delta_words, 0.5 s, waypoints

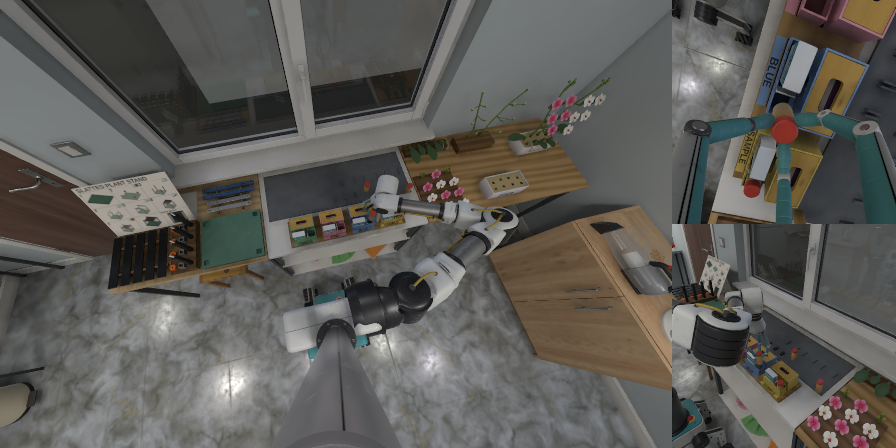R 182 1030 452, -3 100 6, -5 -7 100, 25, tips 0 -18 200, 17 10 200, -17 10 200. Base. Camera 1930, 0 93 36, 100 0 0

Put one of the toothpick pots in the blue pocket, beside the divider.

R left 1 down 14 near 1 tipnear 1 ccw 1 close 14t500506499i493496498m507495498 B500500500
